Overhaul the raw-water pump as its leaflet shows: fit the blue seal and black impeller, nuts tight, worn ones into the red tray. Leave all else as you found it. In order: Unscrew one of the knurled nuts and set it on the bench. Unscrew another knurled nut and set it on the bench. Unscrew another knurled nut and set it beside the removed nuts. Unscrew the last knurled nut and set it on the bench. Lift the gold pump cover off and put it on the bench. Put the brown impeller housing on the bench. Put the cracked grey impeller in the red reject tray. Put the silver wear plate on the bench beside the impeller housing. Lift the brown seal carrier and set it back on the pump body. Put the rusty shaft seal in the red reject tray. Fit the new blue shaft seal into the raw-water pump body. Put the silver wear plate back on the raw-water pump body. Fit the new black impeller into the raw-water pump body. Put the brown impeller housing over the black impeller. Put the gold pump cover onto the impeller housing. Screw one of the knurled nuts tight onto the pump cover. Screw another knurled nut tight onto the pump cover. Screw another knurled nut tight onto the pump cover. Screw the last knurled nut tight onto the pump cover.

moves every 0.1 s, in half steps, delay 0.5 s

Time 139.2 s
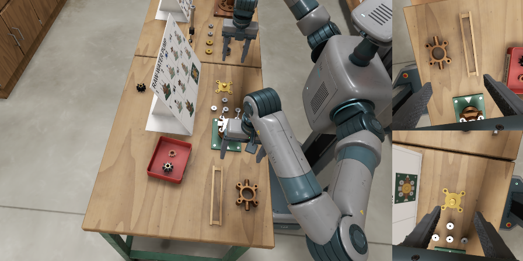C557 R547698471500600500600500493067e572625553 L545694347500600501400500508102e589656280

hold
hold
hold
hold
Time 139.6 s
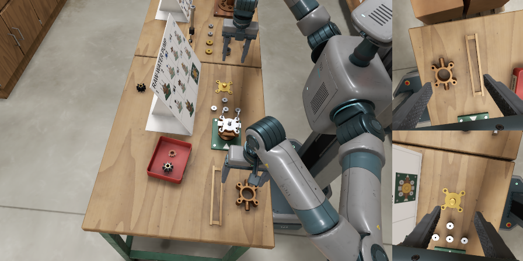C557 R547698471500600500600500493067e572626553 L546698333500600501400500507102e600661274

hold
L503496503
L502496506
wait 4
R503498501 L503496501
